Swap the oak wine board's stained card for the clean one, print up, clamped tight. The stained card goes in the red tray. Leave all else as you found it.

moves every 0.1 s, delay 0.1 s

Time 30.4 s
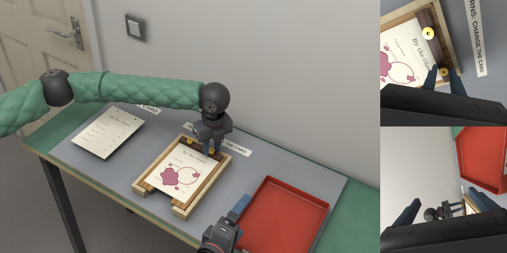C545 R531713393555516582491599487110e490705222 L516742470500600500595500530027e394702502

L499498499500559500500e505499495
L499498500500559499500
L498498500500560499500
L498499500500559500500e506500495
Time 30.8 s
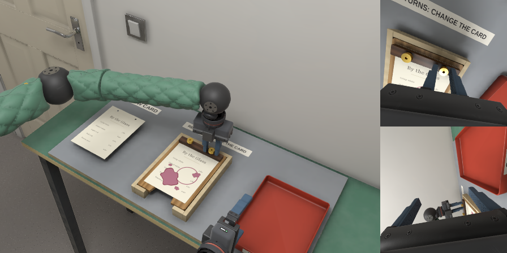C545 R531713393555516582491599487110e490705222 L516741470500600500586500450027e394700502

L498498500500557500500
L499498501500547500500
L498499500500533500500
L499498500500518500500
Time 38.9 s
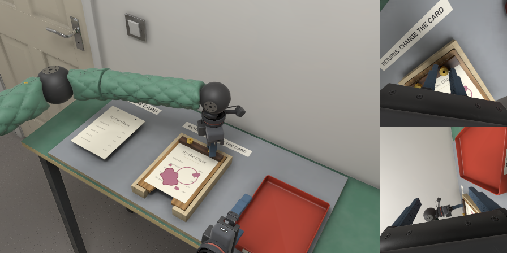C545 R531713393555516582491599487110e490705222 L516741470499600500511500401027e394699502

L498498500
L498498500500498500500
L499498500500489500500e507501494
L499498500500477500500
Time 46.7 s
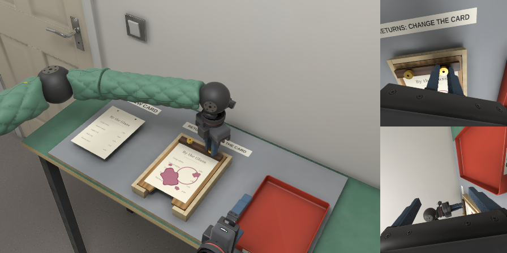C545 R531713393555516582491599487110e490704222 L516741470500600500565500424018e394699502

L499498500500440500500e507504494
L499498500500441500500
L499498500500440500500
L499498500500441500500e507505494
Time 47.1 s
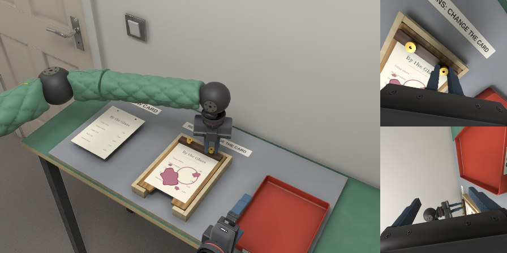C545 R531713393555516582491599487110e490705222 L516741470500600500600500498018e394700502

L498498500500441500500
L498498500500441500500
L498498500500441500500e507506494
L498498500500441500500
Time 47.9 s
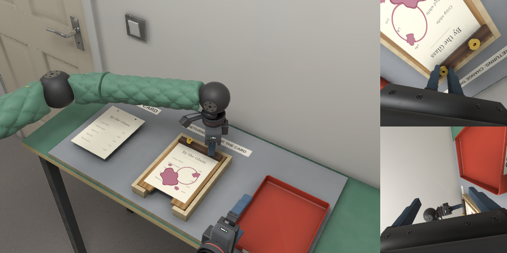C545 R531713393555516582491599487110e490705222 L516741470500600500503500600018e394704502

L499498500500440500500e506505494
L498498500500441500500
L498498500500441500500
L498498500500440500500e506507494
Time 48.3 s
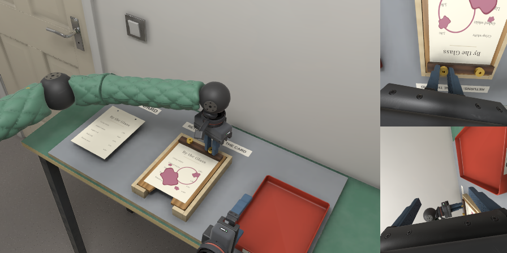C545 R531713393555516582491599487110e490705222 L516741470500600500428500569018e395705501

L498498500500441500500
L498498500500441500500e506506494
L499498500500442500500
L499498500500442500500e507508493
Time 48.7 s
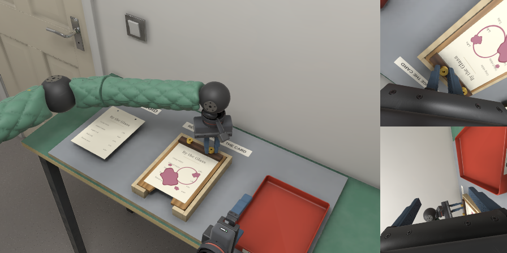C545 R531713393555516582491599487110e490705222 L516741470500600500402500482018e395707501

L499498500500453500500
L498498500500466500510
L498498500500481500509
hold
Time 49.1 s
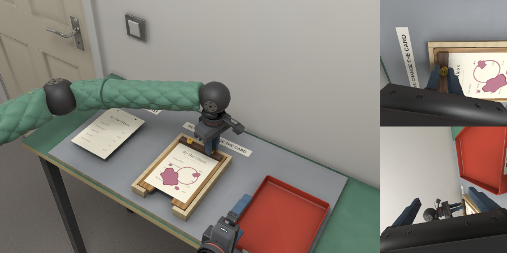C545 R531713393555516582491599487110e490705222 L516741470500600500429500430022e395710500

hold
hold
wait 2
L499499500500511500500e504497496
L498499500500524500500
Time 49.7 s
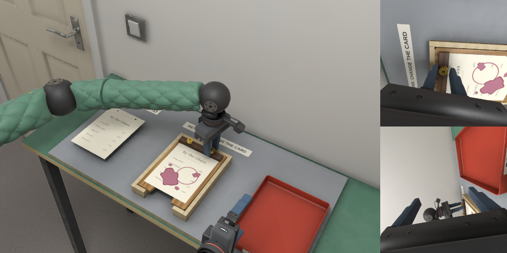C545 R531713393555516582491599487110e490705222 L516741470500600500431500428027e395710500

L498498500500540499500
L498498500500551500500
L499498501500558500500e506493496
L499498500500559500500
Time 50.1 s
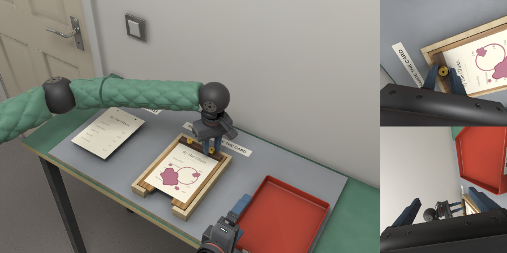C545 R531713393555516582491599487110e490705222 L516741470500600500404500471027e395708501

L498498500500560500500
L498499500500560500500e505497496
L499499500500559500500
L499498500500559500500
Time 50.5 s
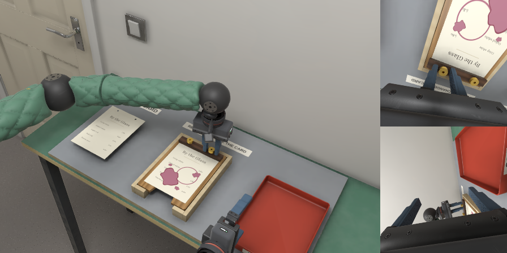C545 R531713393555516582491599487110e490705222 L516741470500600500409500542027e395706501

L498498500500559500500e505497496
L498498500500560500500
L499498500500559500500
L499498499499559500500e506498495
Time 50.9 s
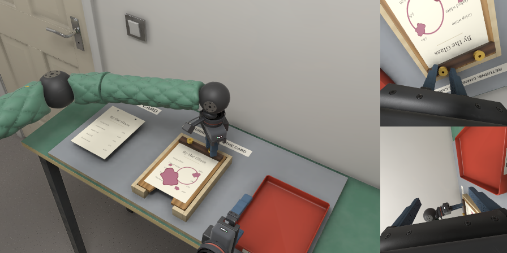C545 R531713393555516582491599487110e490704222 L516741470500600500470500596027e394703502

L499498500500559500500
L498498501500558500500
L498499500500559500500e506500495
L498498500500559500500
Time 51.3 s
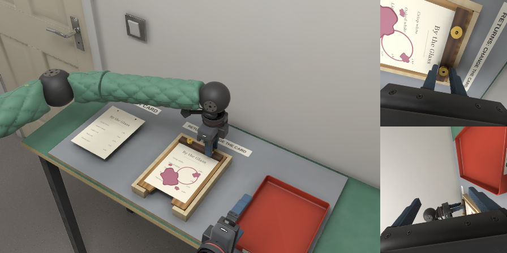C545 R531713393555516582491599487110e490705222 L516741470500600500560500580027e394702502

L499498500500560500500e506496495
L499499500500558500500
L499498500500559499500
L498498500500560499500e505501496
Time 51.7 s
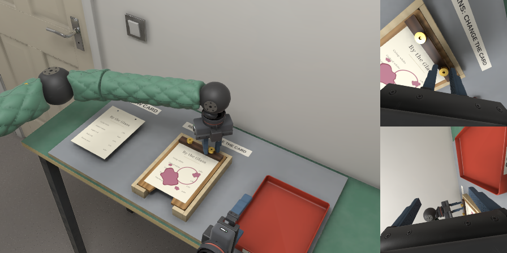C545 R531713393555516582491599487110e490705222 L516741470499600500598501520027e394700502

L498498500500559500500
L498498500500559500500e506499495
L499499500500559500500
L499498500500557500500e506498495
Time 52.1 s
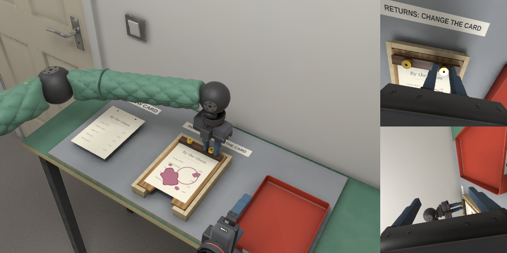C545 R531713393555516582491599487110e490705222 L516741470500600500574500433027e394700502

L499498500500547500500
L498498500500533500473
L498498500500518500500
hold
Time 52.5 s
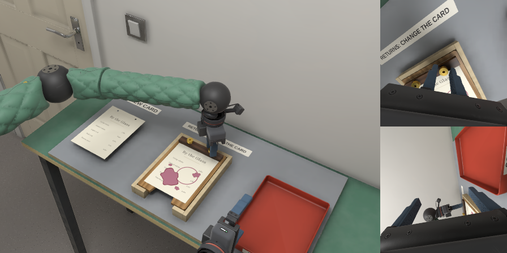C545 R531713393555516582491599487110e490705222 L516741470500600500516500401027e394698502

L499499500499501499500
L499499500499498499500
L498499500500489500500
L498499500500477500500
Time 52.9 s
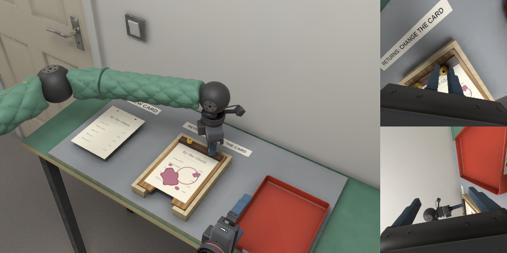C545 R531713393555516582491599487110e490705222 L516741470500600500511500401019e394699502

L498499500500461500500e506502495
L498499500500449500500
L498499500500442500500
L498499500500441500500e508504494
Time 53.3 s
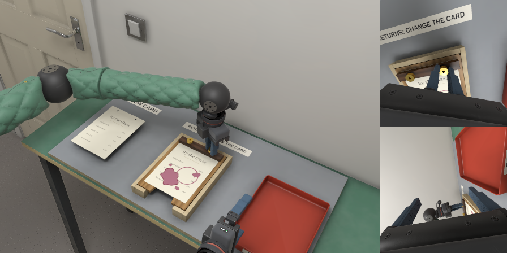C545 R531713393555516582491599487110e490705222 L516741470500600500549500413019e394699502

L499499500500441500500
L499499500500440500500
L499499500500441500500
L498499500500442500500e505505495
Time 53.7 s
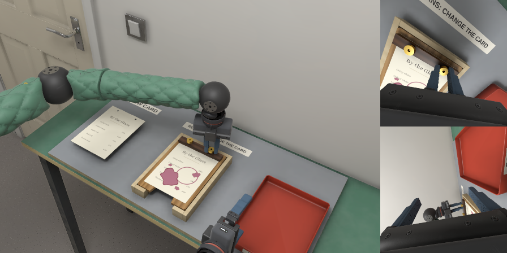C545 R531713393555516582491599487110e490705222 L516741470500600500599500489019e394700502

L498499500500440500500
L498499500500440500500
L498499500500440500500e507507494
L498499500500440500500
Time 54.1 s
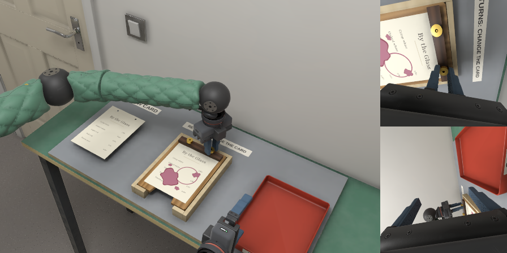C545 R531713393555516582491599487110e490705222 L516741470500600500576500565019e394702502

L498499500500441500500e505504495
L498499500500441500500
L498499500500440500500
L498499500500441500500e507506494
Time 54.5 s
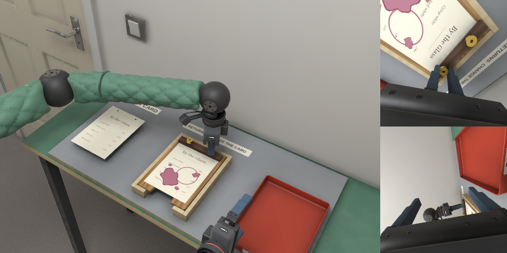C545 R531713393555516582491599487110e490705222 L516741470500600500503500600019e394703502

L498499500500441500500
L498499500500440500500
L499499500500440500500e507509493
L499498500500440500500
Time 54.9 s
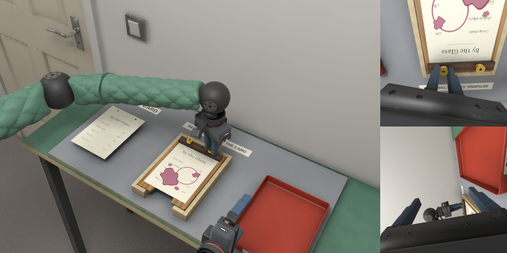C545 R531713393555516582491599487110e490705222 L516741470500600500435500576019e395705502

L499498500500441500500e506505494
L498499500500440499500
L498497500500442499500
L498496500500444500500e508507493
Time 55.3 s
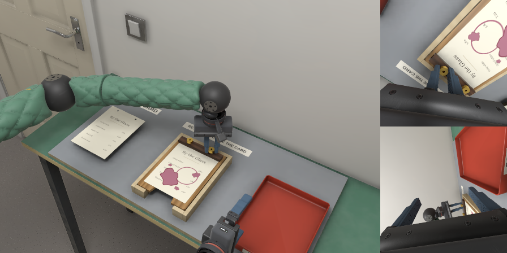C545 R531713393555516582491599487110e490705222 L516741470500600500400500492019e395707501

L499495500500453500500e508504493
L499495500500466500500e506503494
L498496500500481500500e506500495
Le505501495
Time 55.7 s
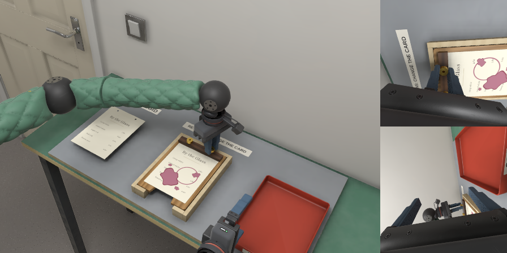C545 R531713393555516582491599487110e490705222 L516740470500600500426500433019e395709501

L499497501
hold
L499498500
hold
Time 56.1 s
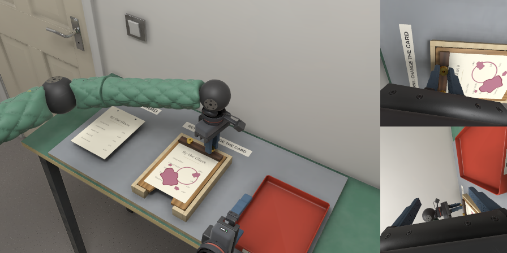C545 R531713393555516582491599487110e490704222 L516739470500600500431500428019e396708500

hold
hold
L498495500
L498492500
